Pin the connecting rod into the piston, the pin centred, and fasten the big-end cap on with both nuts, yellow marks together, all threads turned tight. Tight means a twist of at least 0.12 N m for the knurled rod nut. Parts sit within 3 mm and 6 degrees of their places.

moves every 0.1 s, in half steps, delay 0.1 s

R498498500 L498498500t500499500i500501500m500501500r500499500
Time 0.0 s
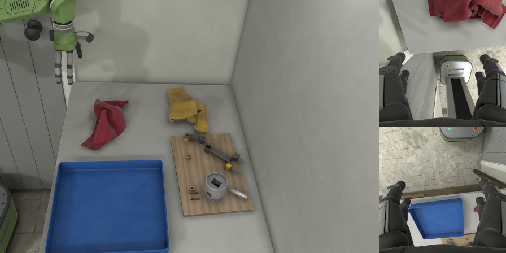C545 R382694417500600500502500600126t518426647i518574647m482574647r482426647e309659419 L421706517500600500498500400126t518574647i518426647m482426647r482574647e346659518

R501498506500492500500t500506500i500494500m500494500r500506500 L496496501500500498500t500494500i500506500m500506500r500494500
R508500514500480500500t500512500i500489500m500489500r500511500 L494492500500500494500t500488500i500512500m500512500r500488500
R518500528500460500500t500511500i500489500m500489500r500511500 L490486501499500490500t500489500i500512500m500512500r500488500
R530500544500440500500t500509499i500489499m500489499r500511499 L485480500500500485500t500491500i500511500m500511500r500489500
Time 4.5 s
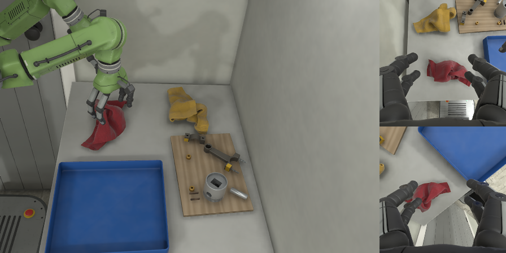C545 R469695456500600500436500423086t518448646i518550647m482550647r482450647e397644424 L458685507557582503505500400088t518552647i518448646m482448646r482552646e355675501

B558478511
B558478511
B557478511
B555478511
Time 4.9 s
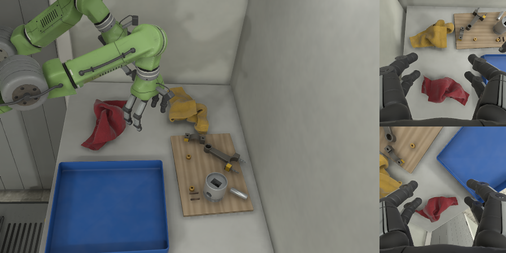C545 R494695453500600500439500421086t518448646i518550647m482550647r482450647e423644418 L482685503556582505509500400088t518552647i518448646m482448646r482552646e379675494

B553479511
B550481510
B547482509
B544483508
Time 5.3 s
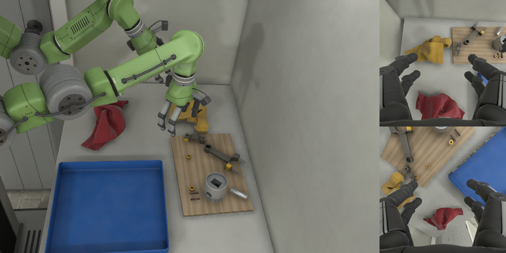C545 R517695450500600500441500419086t518448646i518550647m482550647r482450647e448644413 L504685500556582507512500401088t518552647i518448646m482448646r482552646e401675488

B540484508
B535487507
B530489506
B524490505
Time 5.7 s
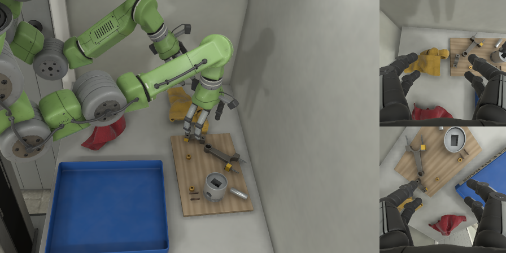C545 R534696449500600500443500418086t518448646i518550647m482550647r482450647e466644410 L519685499556582508514500401088t518552647i518448646m482448646r482552646e418675483

B519492504
B513495502
B508497501
hold
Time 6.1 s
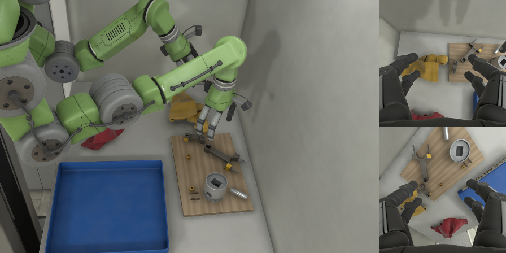C545 R542695448500600500444500417086t518448646i518550647m482550647r482450647e475644409 L526685498556582508515500401088t518552647i518448646m482448646r482552646e426675482

hold
hold
hold
hold
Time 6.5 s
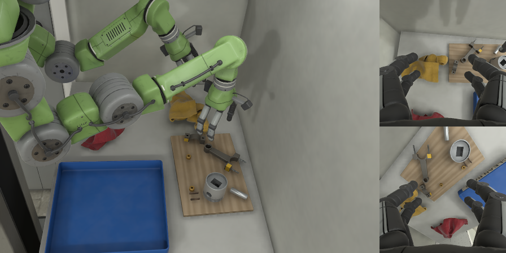C545 R542695449500600500444500417086t518448646i518550647m482550647r482450647e476644409 L526685498556582508515500401088t518552647i518448646m482448646r482552646e427675481

hold
R500502498 L500502498
R498510499e500512500 L498510499e502512500
R496524499e502526500 L496524499e502526500
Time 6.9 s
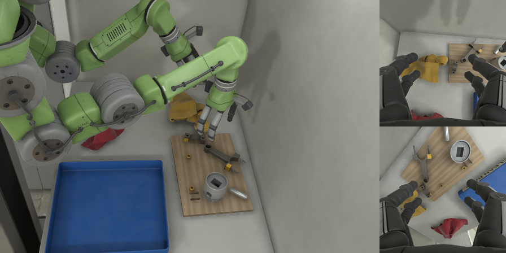C545 R542696449500600500444500417086t518448646i518550647m482550647r482450647e476644409 L527686498556582508515500401088t518552647i518448646m482448646r482552646e427675481

R496538499e502538500 L498538499e500538500
R498548499e502546500 L498548499e498544500
R500552498e502550500 L500552498e498548500
R500548498e502548500 L500546498e500546500
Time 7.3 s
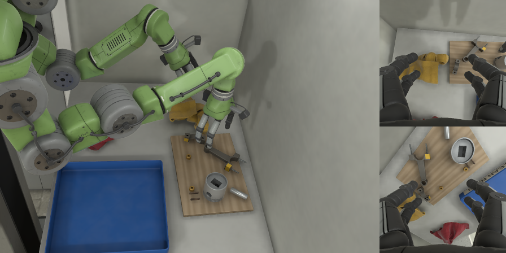C545 R542705449500600500444500417086t518448646i518550647m482550647r482450647e476652409 L526695498556582508515500401088t518552647i518448646m482448646r482552646e427682481

R500540498e502542500 L498540499e502544501
R498540499e502542500 L498540499e502544501
R498542499e502544501 L498542499e502544500
R498542499e502544501 L498542499e502544500
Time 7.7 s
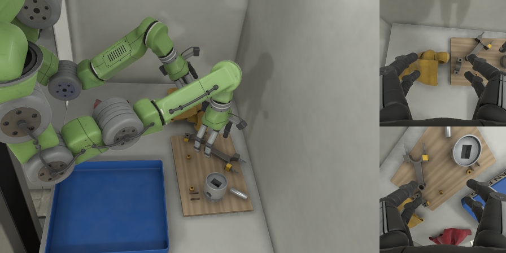C545 R542715448500600500444500417086t518448646i518550647m482550647r482450647e476661409 L527705498556582508515500401088t518552647i518448646m482448646r482552646e427692481

R498540499e502542501 L498540499e502542500
R498532499e502536501 L498534499e504540501
R498520499e502526501 L498520499e506530500
hold
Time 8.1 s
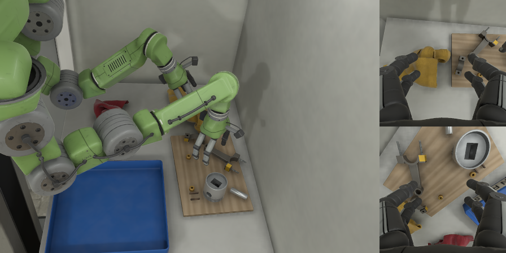C545 R542723448500600500444500417086t518448646i518550647m482550647r482450647e476672409 L526713498556582508515500401088t518552647i518448646m482448646r482552646e427703481

hold
hold
hold
L500500498
R502498501
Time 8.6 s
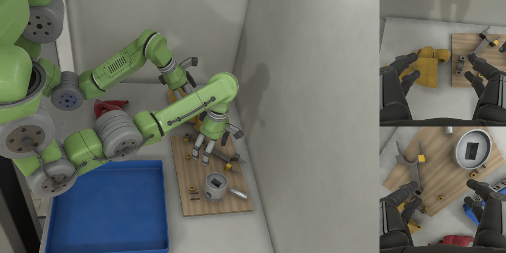C545 R542723448500600500444500417086t518448646i518550647m482550647r482450647e476672409 L526713498556582508515500401088t518552647i518448646m482448646r482552646e427703481

R510494508
R525496516
R547508529
R561526538
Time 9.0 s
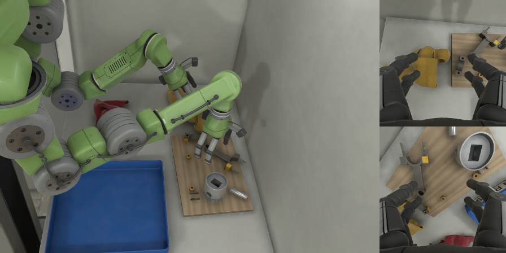C545 R545723450500600500444500417086t518448646i518550647m482550647r482450647e479670411 L526713498556582508515500401088t518552647i518448646m482448646r482552646e427703481

R564546541e561502538 Le502498500
R555554536
R535544524
R520524513
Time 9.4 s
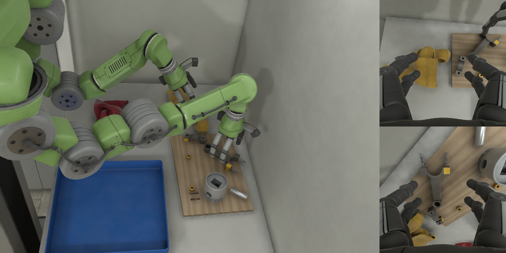C545 R558732459499600499444499417086t518448646i518550647m482550647r482450647e492669419 L527713498556582508515500401088t518552647i518448646m482448646r482552646e427703481

R505512505
hold
hold
hold
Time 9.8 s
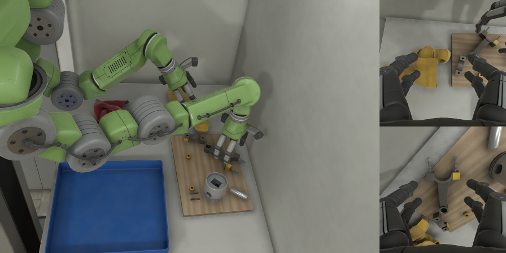C545 R560735461500600500444500417086t518448646i518550647m482550647r482450647e495668420 L526713498556582508515500401088t518552647i518448646m482448646r482552646e427703481

R500510498 Lt500492500i500505500m500505500r500495500
R500520498 Lt500487500i500511500m500511500r500489500
R497532497 Lt500486500i500513500m500513500r500487500
R497540497t500506501i500498500m500498500r500502500 Lt500493500i500513500m500513500r500487500
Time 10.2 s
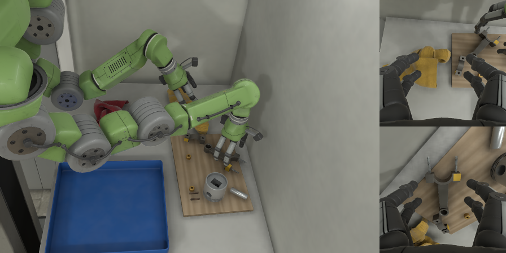C545 R561738461500600500444500417086t518448646i518550647m482550647r482450647e495669420 L526713498556582508515500401077t518546647i518452646m482452646r482548646e427703481

R497536497t500508501i500496500m500496500r500504500 Lt500497500i500512500m500512500r500488500
R500524498t500507500 Lt500496500i500512500m500512500r500488500
R500512498t500502500i500496500m500496500r500504500 Lt500491500i500512500m500512500r500488500
Ri500496500m500496500r500504500 Lt500488500i500510500m500510500r500490500
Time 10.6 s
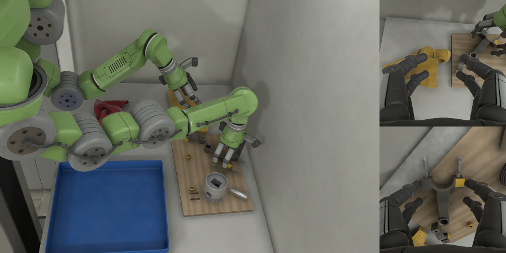C545 R561745461500600500444500417076t518455647i518548647m482548647r482452647e495672421 L526713498556582508515500401054t518538647i518467646m482467646r482533646e427703481

Ri500496500m500496500r500504500 Lt500488500i500505500m500505500r500495500
Rt500501500i500496500m500496500r500504500 Lt500495500i500503500m500503500r500497500
Rt500503500i500496500m500496500r500505500 Lt500498499i500503499m500503499r500497499
Ri500501500m500495500r500505500 Lt500492497i500514496m500514496r500486496
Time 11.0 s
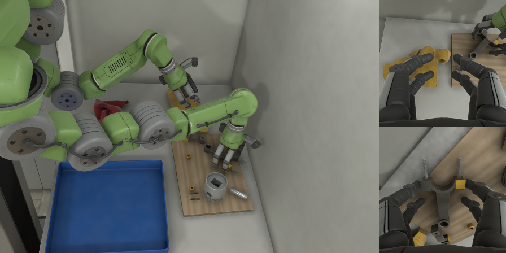C545 R561746461500600500444500417073t518455647i518544647m482543647r482457647e495672420 L526713498556582508515500401033t518524647i518476646m482476646r482524646e427703481

Rt500499500m500495500r500505500 Lt500497500i500502500m500502500r500498500
Rm500495500r500505500 Lt500493498i500508498m500508498r500492498
Rm500495500r500505500 Lt500503501i500493502m500493502r500507502
Rm500495500r500505500 Lt500503501
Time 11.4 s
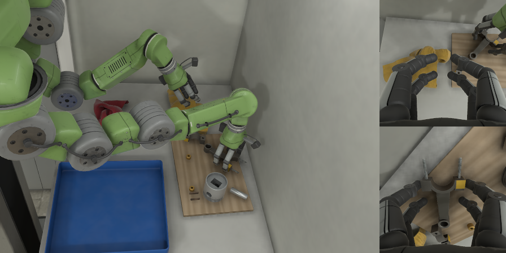C545 R561746461500600500444500417073t518456647i518545647m482538647r482462647e495672420 L526713498556582508515500401021t518520645i518482645m482482645r482518645e427703481

Rm500495500r500505500
Rm500495500r500505500 Li500497501m500497501r500503501
Rm500494500r500506500
Rm500494500r500506500
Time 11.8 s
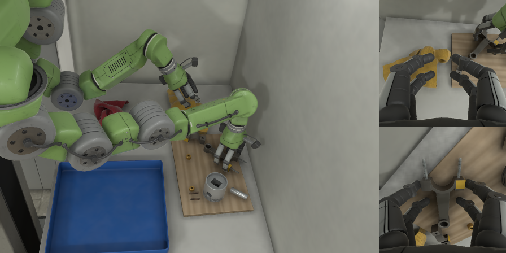C545 R561746461500600500444500417074t518455647i518545647m482533647r482468647e495672420 L526713498556582508515500401029t518523646i518477646m482477646r482523646e427703481

Rm500494500r500506500
Rm500494500r500506500
Rm500494500r500506500
Rm500494500r500506500
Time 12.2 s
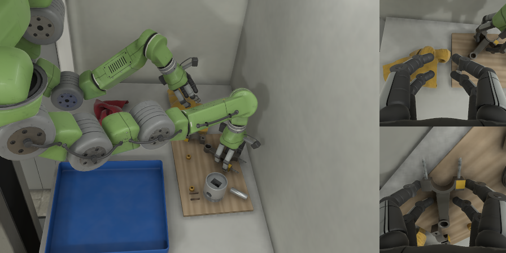C545 R561746461500600500444500417074t518455647i518545647m482526647r482474647e495672420 L526713498556582508515500401030t518523646i518477647m482477647r482523647e427703481

Rm500494500r500506500
Rm500494500r500506500
Rm500494500r500506500
Rm500499500r500503500
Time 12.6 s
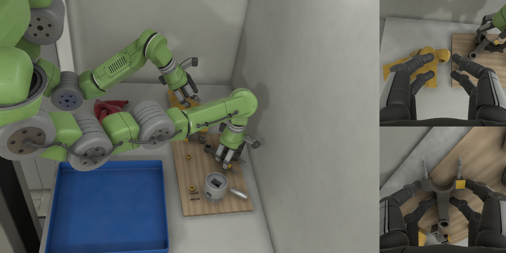C545 R561746461500600500444500417074t518455647i518545647m482519648r482482647e495672420 L526713498556582508515500401030t518523646i518477647m482477647r482523647e427703481

Rt500511498i500484498m500484493r500516493
Rt500523496i500467493m500470484r500530484
Rt500531493i500456487m500460476r500540476
Ri500458488
Rr500538477
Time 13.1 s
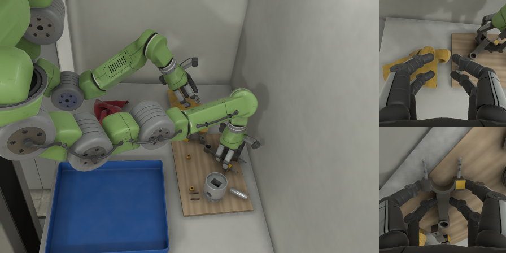C545 R561746461500600500444500417067t518459646i518542646m482517646r482484646e495672420 L526713498556582508515500401030t518523646i518477647m482477647r482523647e427703481

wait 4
R498494499
hold
hold
R495484497
R493470498
R492454500502498500500
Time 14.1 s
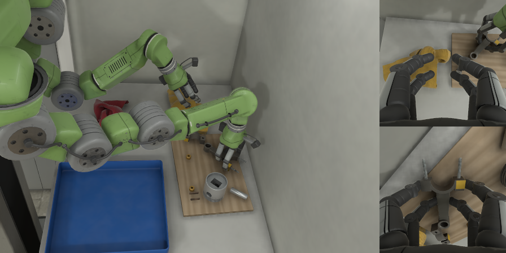C545 R561744461500600500444500417067t518459646i518542646m482517646r482484646e495672420 L527713498556582508515500401030t518523646i518477647m482477647r482523647e427703481

R490444502503498497500 L498498499502500500500
R493448512507494486500 L503496505507504496500
R495460522510488475500 L512494515516510490500
R497472530513484464500 L524486531532516479500
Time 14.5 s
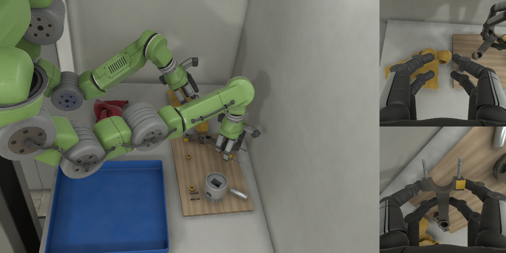C545 R560735463508600504447507415067t518459646i518542646m482517646r482484646e491673419 L528713499558581510513503401030t518523646i518477647m482477647r482523647e427703481

R501476535518482456500 L534480543546522472500
R500474533517480452500 L535470547556524469500
R502464531516480450500 L535462547564524469500
R503456526514482449500 L532452543569520470500
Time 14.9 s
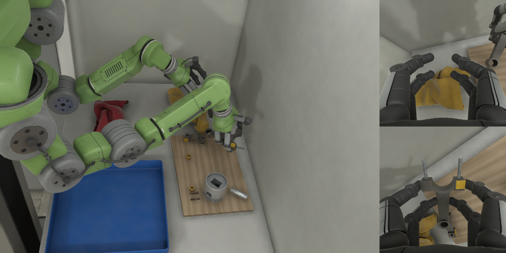C545 R561729471538591518466532412067t518459646i518542646m482517646r482484646e478685415 L535708509575562525501536407030t518523646i518477647m482477647r482523647e423707481

R502448524511482448500 L527444541569516470500
R501440518511484448500 L520438536569514472500
R497432513509486448500 L514434529572510473500
R495426505509486446500 L506428523572504473500
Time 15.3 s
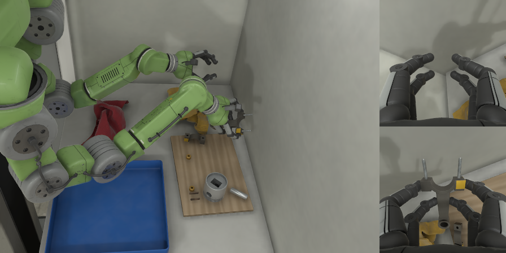C545 R563717476566568531493547412067t518459646i518542646m482517646r482484646e466696410 L541695518588529538503577436030t518523646i518477647m482477647r482523647e419711480

R492422502506488445500 L500424516572500475500
R486418495504490445500 L492420510573494477500
R483414490504492445500 L485420506573490477500
R477410483506494445500 L479422499570488476500
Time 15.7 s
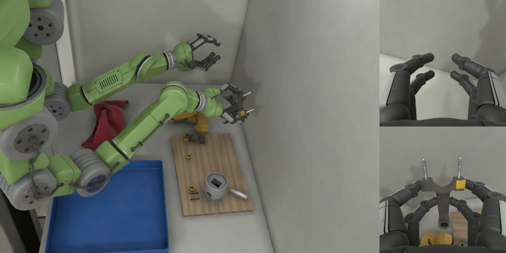C545 R561697476586531541523547415067t518459646i518542646m482517646r482484646e454704402 L541676522588486545520597490030t518523646i518477647m482477647r482523647e416714479

R473408476506496445500 L478426493564486477500
R469408469504498443500 L482442486554488484500
R466408463504500443500 L490460478545492490500
R458414459504500445500 L503482470534500497500
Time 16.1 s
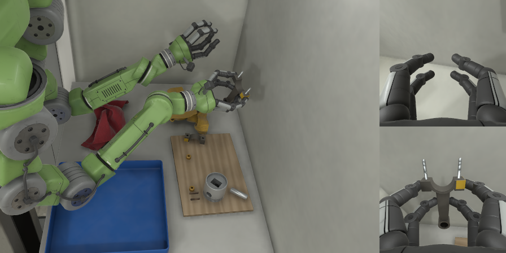C545 R556679471590497543541538417067t518459646i518542646m482517646r482484646e448708396 L537663521582460541530591528030t518523646i518477647m482477647r482523647e416718479

R454418458505500449500 L513498464523508502500
R449434463507496457500m500462478r500537478 L520506456520512505500
R447450470510488466500 L521508451520514505500
R448464474512482474500 L521506451521516503500
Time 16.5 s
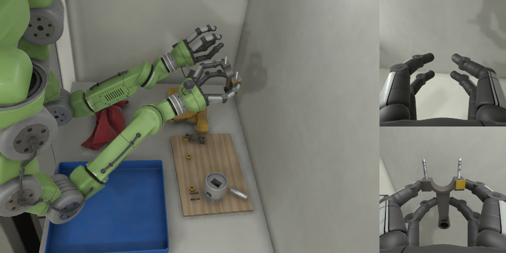C545 R545662464583465544554525420067t518459646i518542646m482517646r482484646e441714389 L541663512585455529530585543030t518523646i518477647m482477647r482523647e417719480

R450472474513478480500 L521506451521516503500
R454480473514476484500 L522506449520516505500
R459484469513476486500 L522508449520516505500
R462488464514478488500 L521508447520516505500
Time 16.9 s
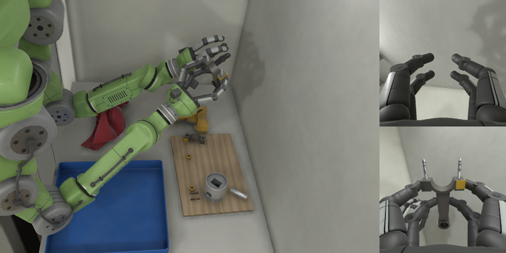C545 R534657458568450553570523432067t518459646i518542646m482517646r482484646e435718383 L546665501588455512533579552030t518523646i518477647m482477647r482523647e419719480

R465492459512478489500 L521506447520514505500
R472494454512478489500 L522506449522514505500
R477498450510478491500 L523510453524512506500
R494518452501486496500 L529530460527506516500
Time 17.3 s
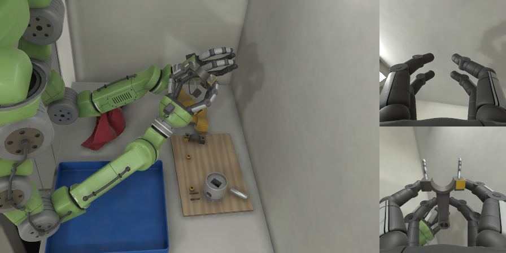C545 R526656450555440559582522447067t518459646i518542646m482517646r482484646e428719380 L552667489590457496536571560030t518523646i518477647m482477647r482523647e422718480

R514544457488494503500 L537552466534502526500
R534572462473500509500 L540570471540500535500
R547596467460506514500e497498505 L543582474543500540500e515448500
R553608466455508516500e507504511 L537586474544502542500
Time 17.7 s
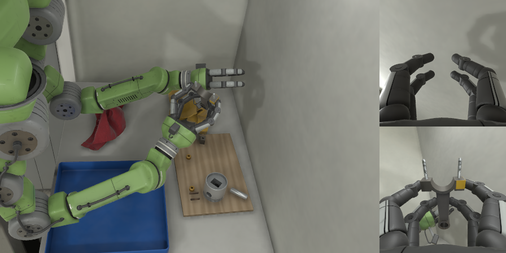C545 R530668441554451569583517447067t518459646i518542646m482517646r482484646e424719380 L561680482597479486524559577030t518523646i518477647m482477647r482523647e425713481

R552610462455506516500 L530586472546506544500
R548610455455504516500 L520586472548512543500
R541606450456504515500 L511580472548516541500
R533590452462502512500 L503576470543520540500
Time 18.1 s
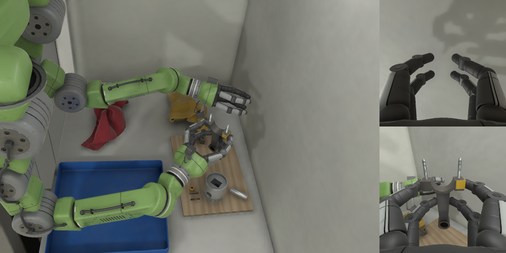C545 R542693433560483578580507440067t518459646i518542646m482517646r482484646e427719382 L567700475596516479514535593030t518523646i518477647m482477647r482523647e430704481

R525568461471502507500 L496570468541524539500
R514540476483502504500 L488562468541530539500
R504516491490500502500 L481558468539534538500
R500502498496500501500 L476548469534536535500
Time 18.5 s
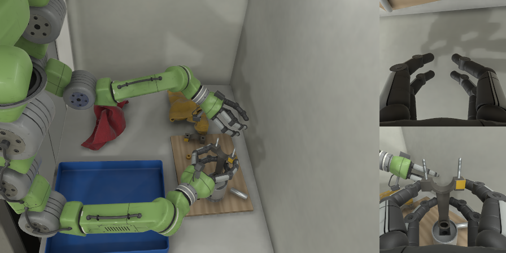C545 R547707426561501579579500439067t518459646i518542646m482517646r482484646e432719382 L566716468582550472526510596030t518523646i518477647m482477647r482523647e437700481

L474540472529536532500
L478526479521528526500
L484516486513520517500
hold
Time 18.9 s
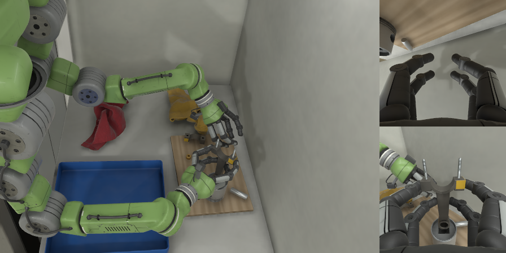C545 R547708426561502579579500439067t518459646i518542646m482517646r482484646e432719382 L561725463563571467546500589030t518523646i518477647m482477647r482523647e445696481

L495500497
Ri500458487m500462479r500537479 L498496499500500500500
hold
L498498500
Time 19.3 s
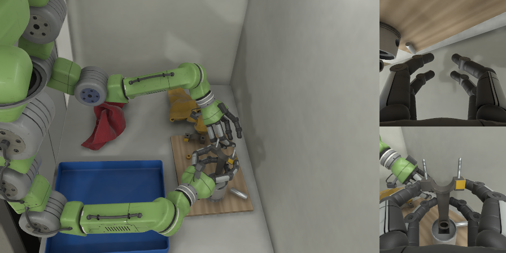C545 R547708426561502579579500439067t518459646i518542646m482517646r482484646e432719382 L560725462560572466549500587030t518523646i518477647m482477647r482523647e447695481

hold
R499498502
L496498501
hold
R496498501
L498498500
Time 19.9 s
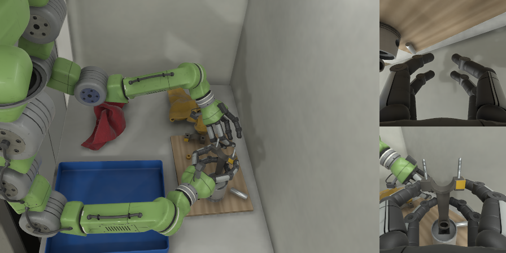C545 R547708426561502579579500439066t518459646i518542646m482517646r482484646e432719382 L560725462560572466549500587030t518523646i518477647m482477647r482523647e446695481

hold
R498500499
R498504499502500500500
R498510499504498499500
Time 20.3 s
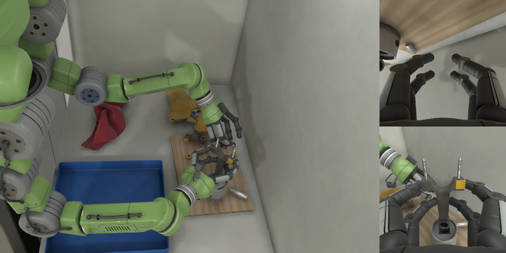C545 R547708426561502579579500439066t518459646i518542646m482517646r482484646e432719382 L560725462560572466549500587030t518523646i518477647m482477647r482523647e446695481

R497516497505498497500
R497516497
R498512499
R498508500
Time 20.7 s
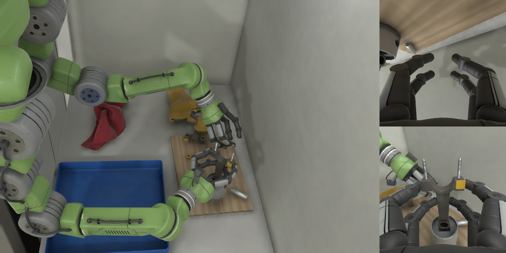C545 R546711425561499579579501439066t518459646i518542646m482517646r482484646e432720382 L560725462560572466549500587030t518523646i518477647m482477647r482523647e446695481

R496508501
R496512501
R498522499
R498528499
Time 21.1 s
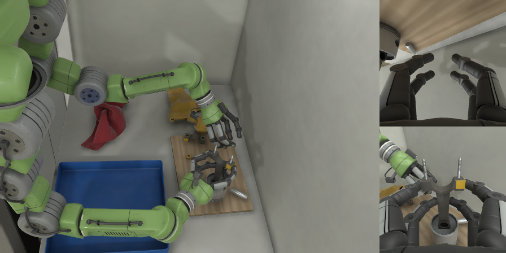C545 R546714425561499579579501439066t518459646i518542646m482517646r482484646e431720382 L560725462560572466549500587030t518523646i518477647m482477647r482523647e446695481

R498532500
R495530503497500497500
R491524506493500489500
R487514507490500484500
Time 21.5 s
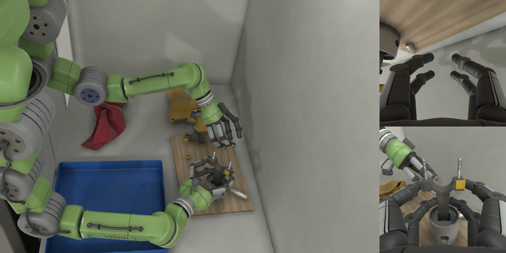C545 R546721426561499579579500439066t518459646i518542646m482517646r482484646e431720382 L560725462560572466549500587030t518523646i518477647m482477647r482523647e446695481

R486506508487500483500
R489500507491500488500
R493498504495500495500
R496496501t500529493m500463480r500536480
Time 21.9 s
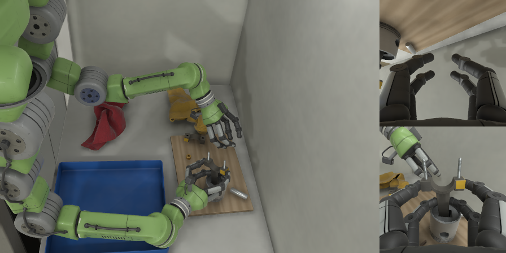C545 R544724427561499579579486440066t518459646i518542646m482517646r482484646e429720382 L560725462560572466549500587030t518523646i518477647m482477647r482523647e446695481

hold
hold
R498498500t500515498i500478497m500480492r500520492
Rt501500500i500499500m500499500r500501500
Rt500499500i500501500m500501500r500499500
